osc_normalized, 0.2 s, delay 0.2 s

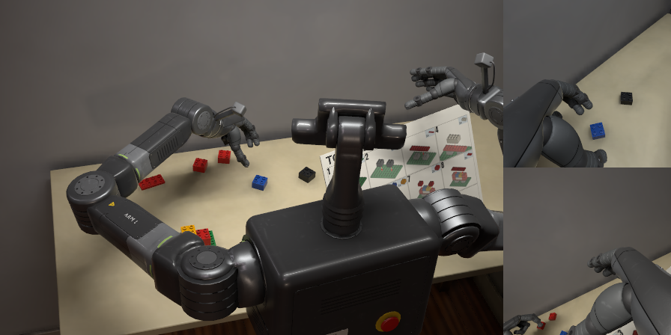R 371 -336 383, 51 74 -43, 82 -57 -1, 96, tips 15 -12 123, 21 106 124, 4 106 125, -13 107 122, -28 104 102. L 538 -29 147, -27 -40 -88, -84 54 1, 60, tips 15 -9 124, 24 -84 125, 6 -84 125, -10 -40 66, -22 -39 59. Base. Camera -701 433 1297, 69 -26 -67, -33 -94 3

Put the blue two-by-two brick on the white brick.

[0.002, 0.001, -0.001, 0.000, 0.000, 0.000, -1.00, 0.000, 0.000, 0.000, 0.000, 0.000, 0.000, 0.000, 0.000, 0.000, 0.000, 0.000, 0.000, 0.000, 0.000, 0.000, 0.041, -0.062, -0.183, -0.004, 0.002, -0.063, -0.25, 0.000, 0.000, 0.000, 0.000, 0.000, 0.000, 0.000, 0.000, 0.000, 0.000, 0.000, 0.000, 0.000, 0.000, 0.000, 0.000, 0.000, 0.000]
